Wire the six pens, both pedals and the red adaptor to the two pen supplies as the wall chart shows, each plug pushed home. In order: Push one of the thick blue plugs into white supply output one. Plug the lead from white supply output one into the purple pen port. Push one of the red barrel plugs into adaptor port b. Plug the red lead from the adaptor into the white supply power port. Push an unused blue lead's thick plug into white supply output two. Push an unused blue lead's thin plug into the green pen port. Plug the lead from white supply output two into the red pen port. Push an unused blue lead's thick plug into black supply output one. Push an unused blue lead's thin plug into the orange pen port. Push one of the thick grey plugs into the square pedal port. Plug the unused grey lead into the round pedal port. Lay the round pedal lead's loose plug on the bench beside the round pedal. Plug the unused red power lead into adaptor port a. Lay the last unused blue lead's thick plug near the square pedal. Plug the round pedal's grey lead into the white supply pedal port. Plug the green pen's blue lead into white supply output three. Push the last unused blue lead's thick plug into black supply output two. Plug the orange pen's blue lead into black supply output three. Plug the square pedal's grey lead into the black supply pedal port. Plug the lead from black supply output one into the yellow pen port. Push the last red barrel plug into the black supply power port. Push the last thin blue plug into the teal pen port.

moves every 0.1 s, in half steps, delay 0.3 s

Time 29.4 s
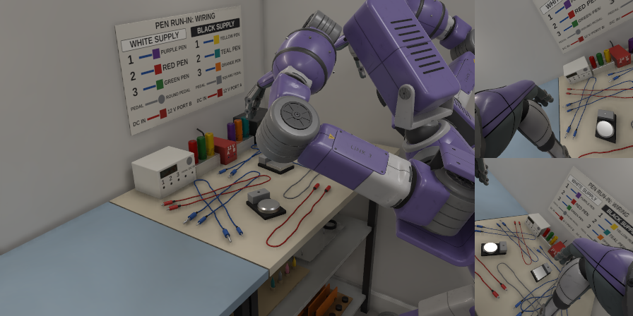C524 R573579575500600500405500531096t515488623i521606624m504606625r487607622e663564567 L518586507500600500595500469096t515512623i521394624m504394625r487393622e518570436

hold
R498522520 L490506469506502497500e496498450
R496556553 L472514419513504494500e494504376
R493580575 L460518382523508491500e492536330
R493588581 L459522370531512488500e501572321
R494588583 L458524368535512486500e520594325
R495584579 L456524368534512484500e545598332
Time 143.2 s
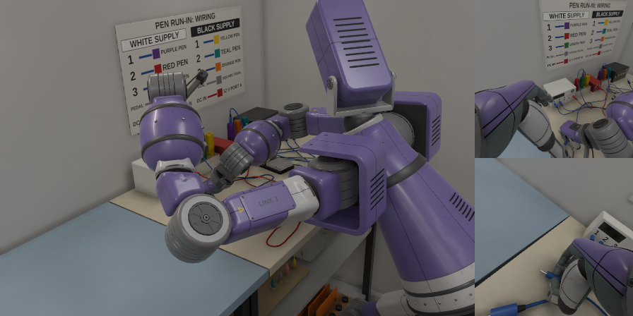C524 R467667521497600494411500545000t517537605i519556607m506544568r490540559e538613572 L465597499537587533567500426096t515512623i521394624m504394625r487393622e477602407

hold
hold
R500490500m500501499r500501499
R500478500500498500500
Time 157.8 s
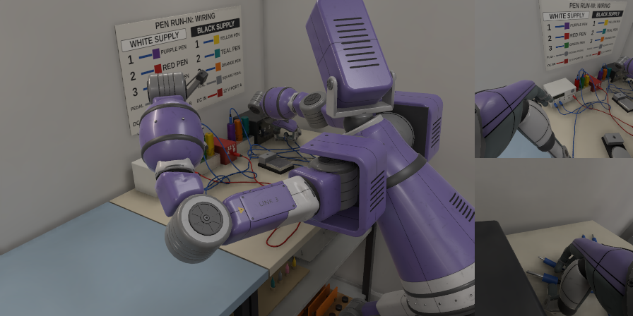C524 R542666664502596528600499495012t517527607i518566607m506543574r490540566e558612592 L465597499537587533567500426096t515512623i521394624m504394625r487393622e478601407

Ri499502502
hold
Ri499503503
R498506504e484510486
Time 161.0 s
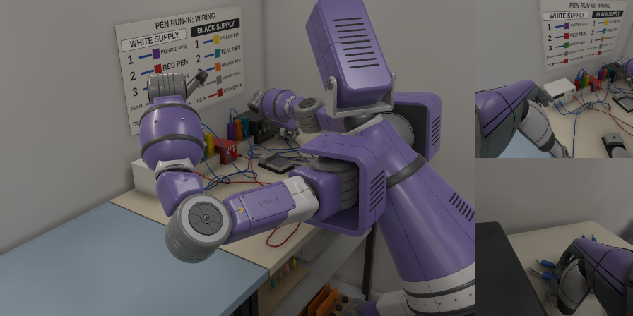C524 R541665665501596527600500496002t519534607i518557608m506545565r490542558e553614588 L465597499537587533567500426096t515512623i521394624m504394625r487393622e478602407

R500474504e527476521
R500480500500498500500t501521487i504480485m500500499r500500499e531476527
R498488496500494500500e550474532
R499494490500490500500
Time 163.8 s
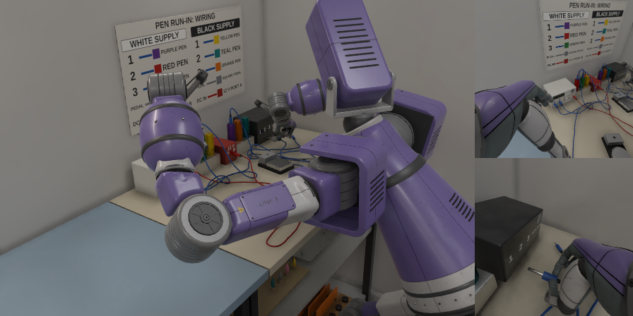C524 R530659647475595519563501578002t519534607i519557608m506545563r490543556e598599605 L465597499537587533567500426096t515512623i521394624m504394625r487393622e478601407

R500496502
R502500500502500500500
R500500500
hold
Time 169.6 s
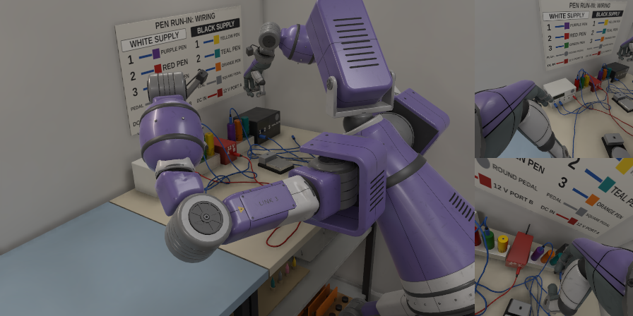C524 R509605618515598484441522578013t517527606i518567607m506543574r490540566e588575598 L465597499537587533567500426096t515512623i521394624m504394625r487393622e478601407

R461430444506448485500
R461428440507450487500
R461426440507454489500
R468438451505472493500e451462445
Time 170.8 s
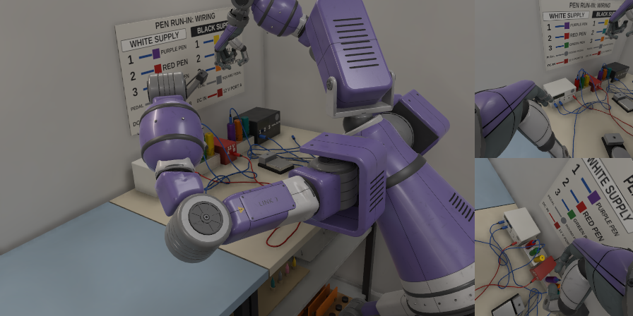C524 R495576596534594507410530532013t517527606i518567607m506543574r490540566e564560579 L465597499537587533567500426096t515512623i521394624m504394625r487393622e478602407

Li495500500m501555473r501551487
Li495500500m502550457r502562457
Lm502527461r502542447
Lr502515463
Lm500502493r501501487
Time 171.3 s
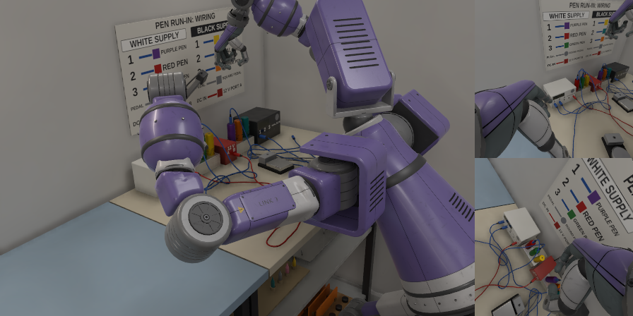C524 R495576596534594507410530532013t517527606i518567607m506543574r490540566e564560579 L465597499537587533567500426075t515512623i516395624m505448600r488446606e478602407

Lm500501494r500500495
Lr500499496
Lm500500497 B499499498
B497495492
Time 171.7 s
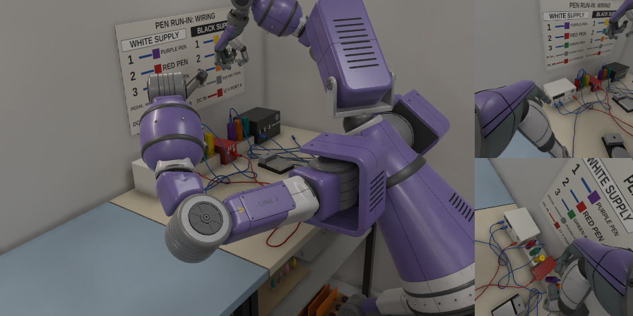C524 R495576596534594507410530532013t517527606i518567607m506543574r490540566e564560579 L465597499537587533567500426072t515512623i515395624m506456577r490460569e478602407

B494488481
B489481470
B485474460
B483470453
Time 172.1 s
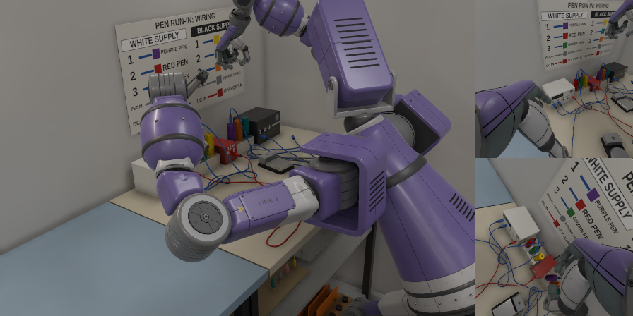C524 R500576599535594506411530534013t517527606i518567607m506543574r490540566e569560580 L468597503538587533565500424072t515512623i515395624m506456574r490460566e478602411

B482467449
B481467447
B481467448
B482469451
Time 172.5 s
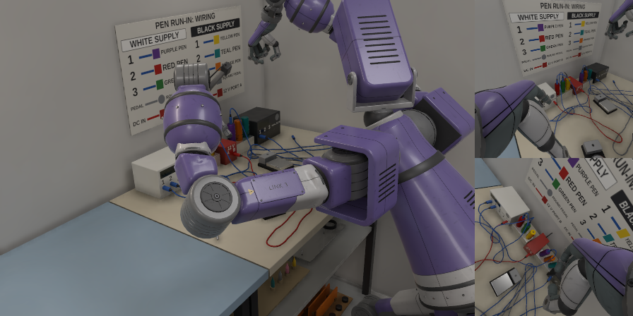C524 R530576615535594502416530546013t517527606i518567607m506543574r490540566e595560587 L486597524542587527554500416072t515512623i515395624m506456574r490460566e484602431

B484473458
B488480468
B492487478
B497494489
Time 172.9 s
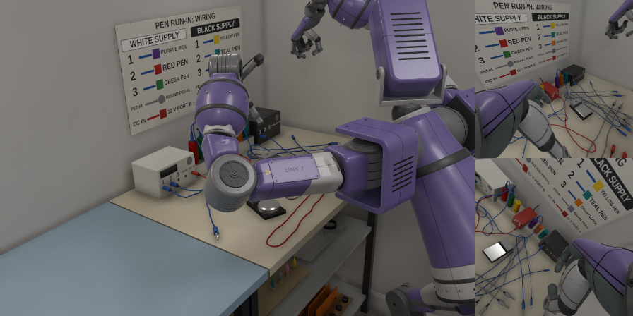C524 R565576627534594497423530557013t517527606i518567607m506543574r490540566e625560590 L508596543545587521542500409072t515512623i515395624m506456574r490460566e492602451

hold
hold
hold
hold
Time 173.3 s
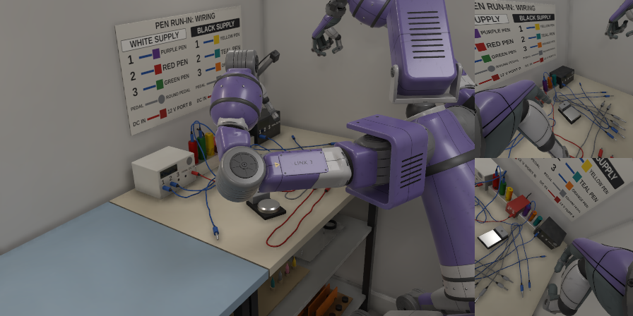C524 R575576630534594495426530560013t517527606i518567607m506543574r490540566e634560590 L515596548546587519538500408072t515512623i515395624m506456574r490460566e495602457

hold
hold
hold
L530540531496514504500t500499500i500504501
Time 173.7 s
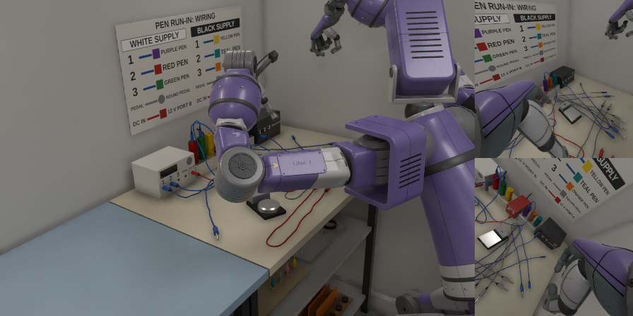C524 R574576630534594495426530560013t517527606i518567607m506543574r490540566e633560590 L514597548546587519539500408072t515512623i515395624m506456574r490460566e495602457

L559580560493530511500t500494502i500510502
L577596570494544515500t500488501i500510501
L576588562498550518500t500486501i500507501
L571578552500552520500i500505500
L568574548501552522500t500497500i500504500e499524581
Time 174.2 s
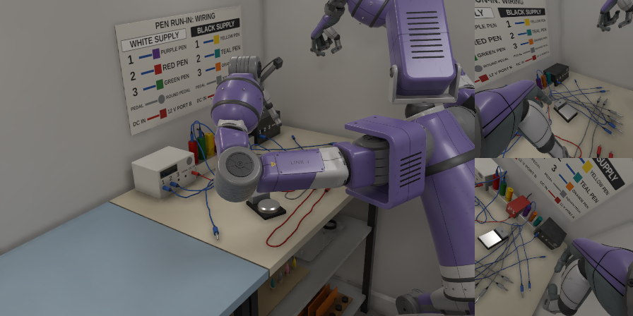C524 R574576630535594496426530560013t517527606i518567607m506543574r490540566e633560590 L522607555544589510525499403065t515509624i515402625m506456574r490460566e493605466

L566572549502552520500t500497500i500506500e506524582
L564568547506552519500t500486500i500514500m500500497r500500498e509526577
L566572547508552519500t499500500i499500500m501500500r500501500
L566574547508550519500t500503500i500496500m500500501
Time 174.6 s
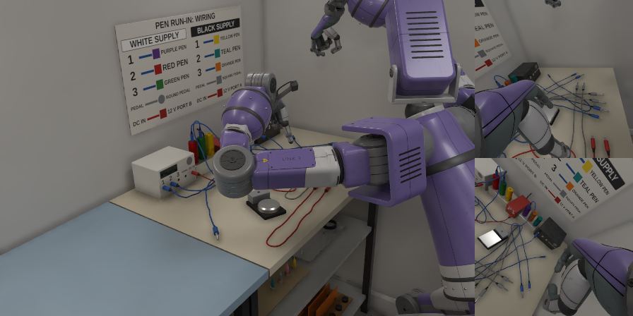C524 R574576630535594496426530560013t517527606i518567607m506543574r490540566e633560590 L536624566531595495488499401050t515497625i515409625m506456574r490460566e493611483

L572578548510550517500r500500501
L570578546512546515500
L563572539510536513500
L548560531507524507500
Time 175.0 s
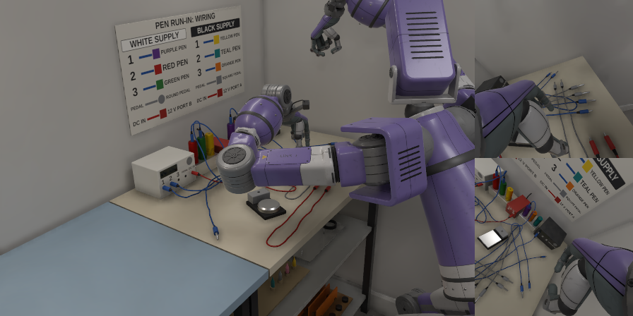C524 R574576630535594495426530560013t517527606i518567607m506543574r490540566e633560590 L549639576515599491452499412046t515495625i515411626m506456574r490460566e497618500

L532546518504512504500
L523536509
L512520503e502504502
hold
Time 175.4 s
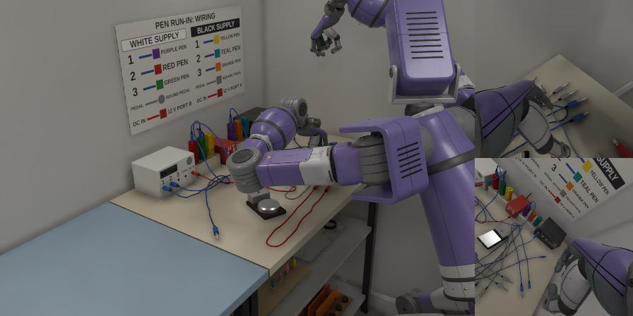C524 R574576630535594495426530560013t517527606i518567607m506543574r490540566e633560590 L561654583506600494433499426048t515496625i515410626m506456574r490460566e502625510

hold
hold
L504496485489500505500
L509492471479498511500
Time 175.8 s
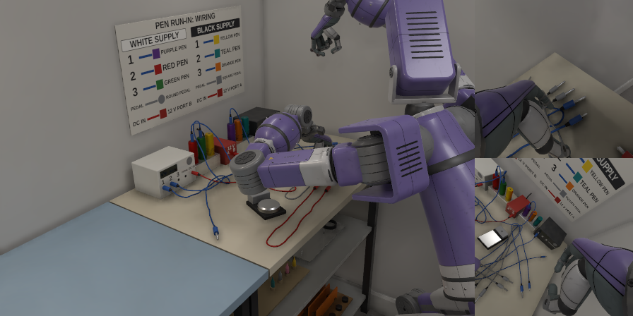C524 R574576630534594495426530560013t517527606i518567607m506543574r490540566e633560590 L563657584505600495432500426048t515496625i515410626m506456574r490460566e502625510

L512492466474498515500
L510496469473498513500
L509504475479500509500
L506514481489500505500
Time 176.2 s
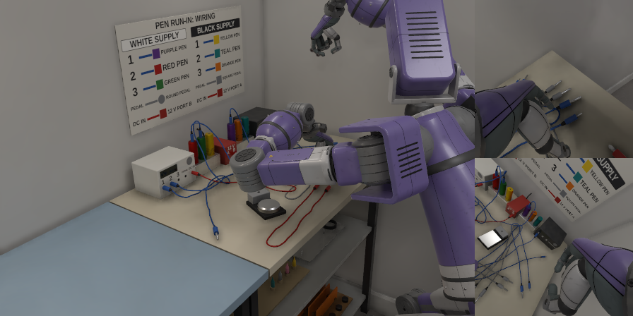C524 R574576630535594495426530560013t517527606i518567607m506543574r490540566e633560590 L564656580501599486433490426048t515496625i515410626m506456574r490460566e503622513

L503518490
L499518494
L493512491
L488504485
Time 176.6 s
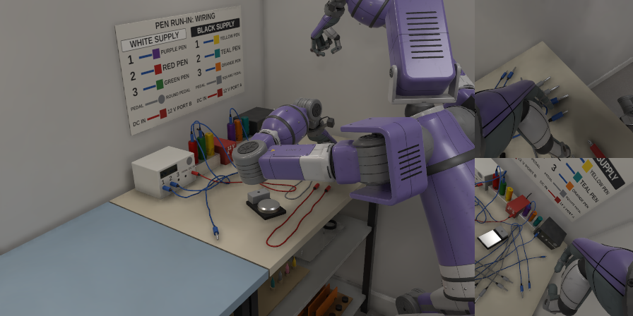C524 R574576630535594495426530560013t517527606i518567607m506543574r490540566e633560590 L565657575495596474434477428048t515496625i515410626m506456574r490460566e504621516

L484500482
L482500482
L484500482
L486498484
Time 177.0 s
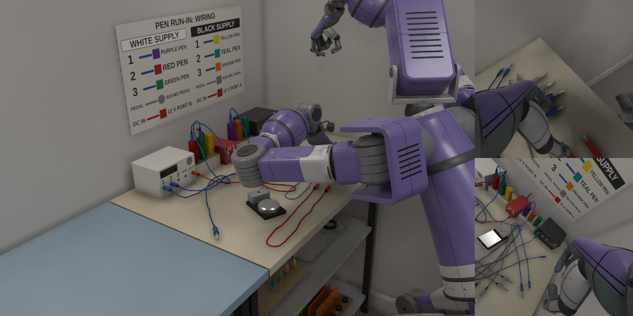C524 R574576630534594495426530560013t517527606i518567607m506543574r490540566e633560590 L563659572495596474435477428048t515496625i515410626m506456574r490460566e502622512

L495496495
L505490507
L512474515
L512458515
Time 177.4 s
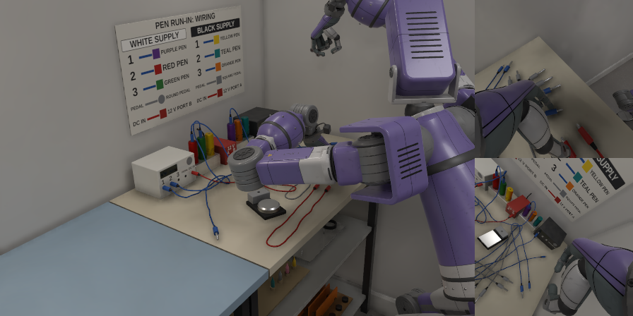C524 R574576630534594495426530560013t517527606i518567607m506543574r490540566e633560590 L560659569495596474435477428048t515496625i515410626m506456574r490460566e501622509

L509446509
L504446504e502466514
L502462502
hold
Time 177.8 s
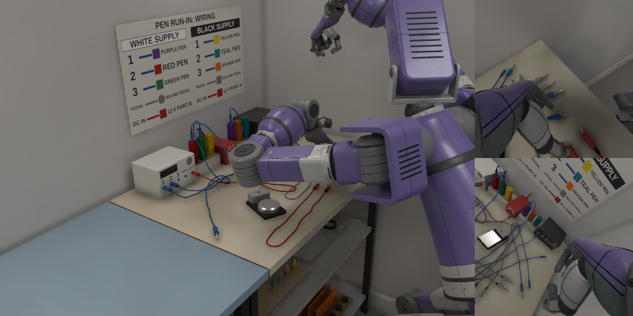C524 R574576630535594495426530560013t517527606i518567607m506543574r490540566e633560590 L562653571495596474435477428048t515496625i515410626m506456574r490460566e502619513

hold
hold
hold
L498506504504500498500t500500499i500502497
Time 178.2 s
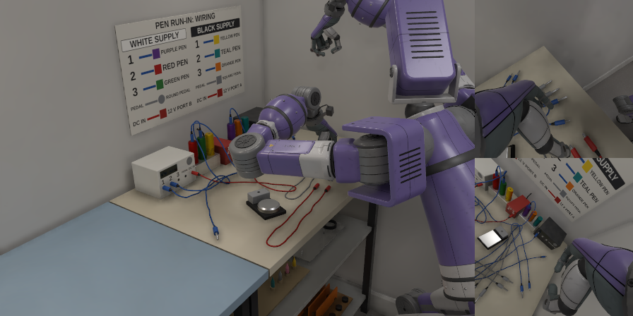C524 R574576630535594495426530560013t517527606i518567607m506543574r490540566e633560590 L563647572495596474434477428048t515496625i515410626m506456574r490460566e502615514

L495514511506500497500t500495493i500507488
L493516513507500495500t501490485i501511482
L493516513509500495500t500490484i501510486
L493516513511500495500t500491488i501510493
L493516513513500494500t501489495i501510499
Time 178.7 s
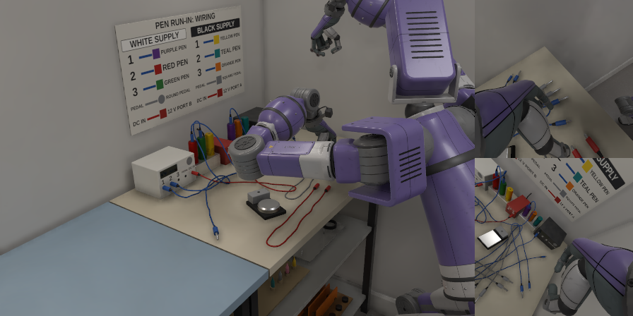C524 R574576630534594495426530560013t517527606i518567607m506543574r490540566e633560590 L562649573496597476434479428041t516492621i515417618m506456574r490460566e502617513

L493516513513500494500t501490498i501510500
L493516513511500495500t501490499i500505500
L493516513511500495500t500498499i500502499
L493516513511500495500t500497498i501508496m500500498r500500498
